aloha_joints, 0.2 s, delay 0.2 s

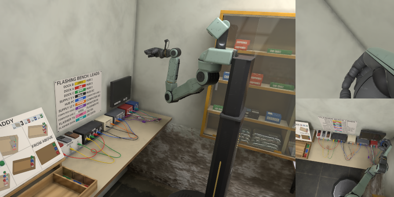R joints 28 49 135 27 -103 84, 647 -130 612, 79 57 -21, 59 -81 0, 0, tips 22 46 128, 25 64 130, 8 53 83, -13 49 74. Torso joints 604. Base. Camera -286 1391 817, 47 -83 -31, -85 -51 7
[0.489, 0.849, 2.348, 0.464, -1.790, 1.465, 0.00, 0.022, 0.046, 0.128, 0.025, 0.064, 0.130, 0.008, 0.053, 0.083, -0.013, 0.049, 0.074, 0.604, 0.000, 0.000, 0.000]

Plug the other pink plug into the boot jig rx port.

[0.508, 0.672, 2.365, 0.437, -1.797, 1.278, 0.08, 0.022, 0.036, 0.129, 0.023, 0.076, 0.130, 0.008, 0.052, 0.090, -0.014, 0.049, 0.079, 0.604, 0.000, 0.000, 0.000]
